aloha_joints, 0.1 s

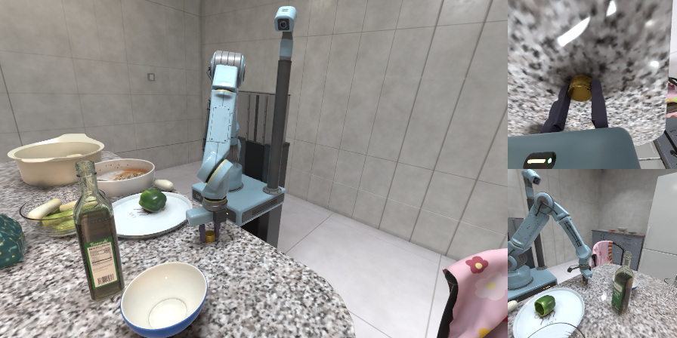R joints -48 32 -5 117 -3 35 -45, 383 312 19, 0 1 -100, -96 27 0, 31. Torso joints 397. Base. Camera 760 769 436, -71 -61 -34, -67 74 6
[-0.836, 0.566, -0.089, 2.042, -0.060, 0.615, -0.778, 0.43, 0.397, 0.000, 0.000, 0.000]

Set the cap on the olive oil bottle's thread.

[-0.840, 0.576, -0.094, 2.045, -0.048, 0.600, -0.783, 0.00, 0.418, 0.000, 0.000, 0.000]
